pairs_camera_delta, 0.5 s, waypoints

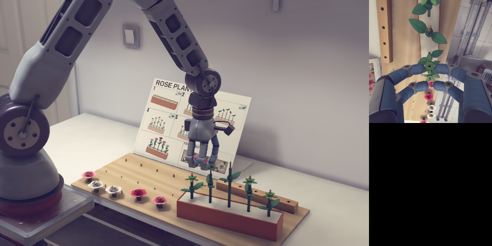R 52 123 1391, 1 94 34, -41 32 -86, 16, tips 19 -17 131, 18 15 131, -18 12 130, -18 -12 130. Base. Camera 802, 0 -93 -37

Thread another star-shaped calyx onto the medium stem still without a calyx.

position x=+0 y=+15 z=+6 grip=-15 thumb thumb_x=+0 thumb_y=+2 thumb_z=-1 index index_x=+0 index_y=-3 index_z=-2 middle middle_x=+0 middle_y=+0 middle_z=+0 ring ring_x=+0 ring_y=+0 ring_z=+0 | base forward=+0 left=+0 turn_left=+0.0
